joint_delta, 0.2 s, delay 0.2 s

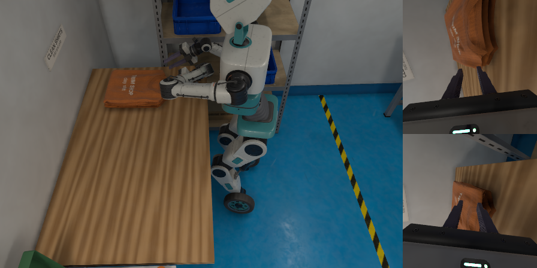R joints -5 21 -4 135 17 -66 -82, 504 -213 887, 85 19 -49, -48 -11 -87, 40. L joints 82 -1 -110 114 27 -115 36, 454 3 885, 85 18 -49, -48 -11 -87, 40. Torso joints 322. Base. Camera -32 1256 2071, 15 -63 -76, -98 -21 -2

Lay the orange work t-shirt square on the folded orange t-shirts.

R632505500532534363531500 L680504512546665542542500 B500500500
